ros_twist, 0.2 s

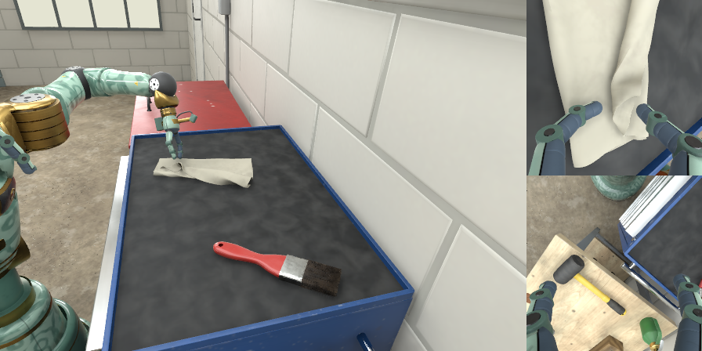R 383 -58 258, 0 0 -100, 0 100 0, 83, tips 0 -50 96, 0 49 97. L 188 390 34, 43 -29 -86, 32 -84 44, 25, tips 0 22 96, 0 -14 97. Camera 712 -141 425, -40 75 -52, 87 49 4

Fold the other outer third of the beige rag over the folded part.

right_twist: {linear: {x: -0.002, y: 0.000, z: 0.001}, angular: {x: 0.00, y: 0.00, z: 0.00}}
right_gripper: {position: 0.083}
right_thumb: {thumb_x: 0.000, thumb_y: 0.000, thumb_z: 0.000}
right_index: {index_x: 0.000, index_y: 0.000, index_z: 0.000}
left_twist: {linear: {x: 0.035, y: 0.011, z: 0.073}, angular: {x: 0.09, y: 0.10, z: 0.04}}
left_gripper: {position: 0.037}
left_thumb: {thumb_x: 0.000, thumb_y: 0.000, thumb_z: 0.000}
left_index: {index_x: 0.000, index_y: 0.007, index_z: 0.001}
